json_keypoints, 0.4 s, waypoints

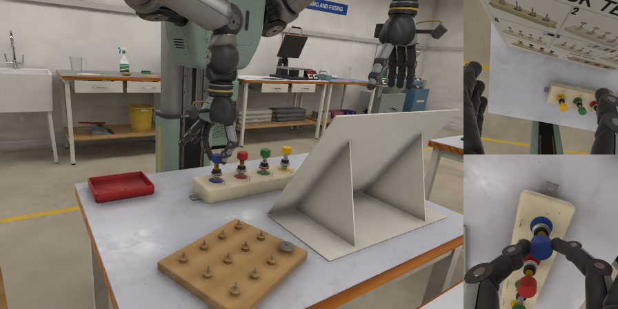R 386 -229 108, 1 0 -100, -98 -19 -1, 21, tips 0 -20 146, 23 104 128, 0 19 147, -23 104 128. L 621 93 312, 0 0 -100, 0 -100 0, 126, tips 0 76 145, 23 -74 147, 0 -74 147, -23 -74 147. Base. Camera 982 -713 357, -71 63 -30, 65 76 7
{"right": {"points": [384.9, -229.8, 228.3, 406.2, -225.3, 108.5, 365.6, -233.3, 108.1], "thumb": [0.0, -20.1, 145.8], "index": [23.0, 103.5, 128.3], "middle": [0.0, 19.0, 146.9], "ring": [-23.0, 103.5, 128.3]}, "left": {"points": [621.0, 93.2, 432.2, 620.7, 20.4, 312.0, 620.7, 166.5, 312.3], "thumb": [0.0, 75.7, 144.9], "index": [23.0, -74.1, 146.5], "middle": [0.0, -74.1, 146.5], "ring": [-23.0, -74.1, 146.5]}, "base": [0.0, 0.0, 0.000]}

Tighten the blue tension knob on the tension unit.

{"right": {"points": [383.2, -227.6, 228.4, 393.8, -235.7, 108.4, 373.4, -218.9, 108.3], "thumb": [0.0, -5.6, 141.0], "index": [23.0, 103.8, 128.5], "middle": [0.0, 5.2, 141.9], "ring": [-23.0, 103.8, 128.5]}, "left": {"points": [620.4, 93.2, 432.3, 620.2, 20.3, 312.2, 620.2, 166.4, 312.4]}, "base": [0.0, 0.2, 0.000]}
